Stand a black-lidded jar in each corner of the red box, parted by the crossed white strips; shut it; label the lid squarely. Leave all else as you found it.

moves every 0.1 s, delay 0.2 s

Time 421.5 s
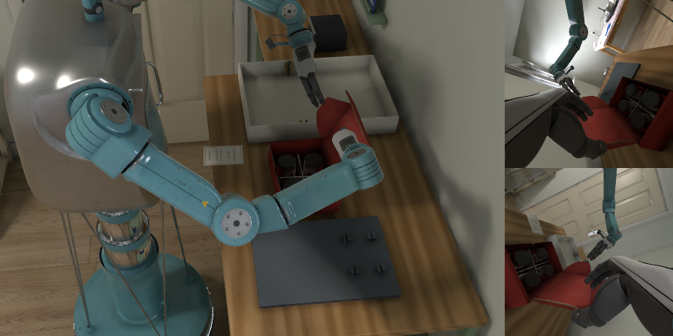C548 R561757494532585542463471588053t515513624i521580626m504580625e494732425 L547758554543586474502528596051t516487625i521421626m504420625e466711616

hold
L501500500
hold
hold
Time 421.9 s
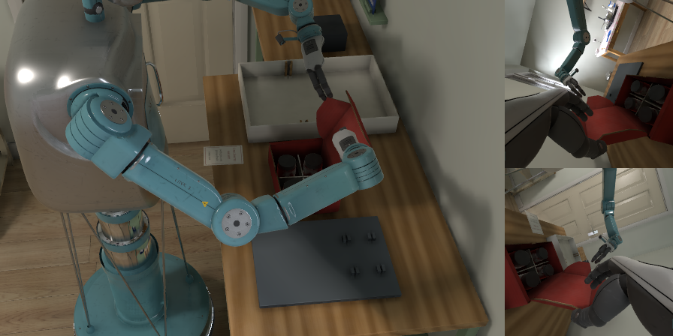C548 R561757494532585542463471588053t515513624i521580626m504580625e494732425 L550757555544585471506529595051t516487625i521421626m504420625e467712614

R501503501t500505500i500495500m500496500 L502503499t499496500i500504500m500504500
R502507504m500495500 L503507497t500497500i500502500m500501500
R505512507t500501500i500499500m501500500 L506513495t500492499i500506499m500503499
R506516509t500505500i500497500m500499500 L508517493t500500499i500501500m500501500
R507518511t500501500i500499500m500499500 L509518491t500495500i500504500m500503500
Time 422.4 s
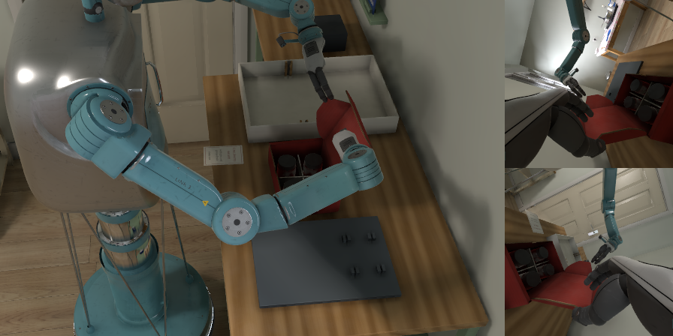C548 R562760495532585542463471588045t515516624i521576626m504577625e495732427 L551760554544585471506529595044t515483624i521424625m504423625e468714612

R506518511t500503500i500496499 L507516491t500501500i500499500m500501500
R502514510499500499500t499500500i500500499 L502512490502498499500t500497500i500502500
R497509509499501498500t500499500i500501500m500499500 L496508489504497497500t500502500i500499500
R491504508497503496500t500499500 L489504489506495495500i500499500
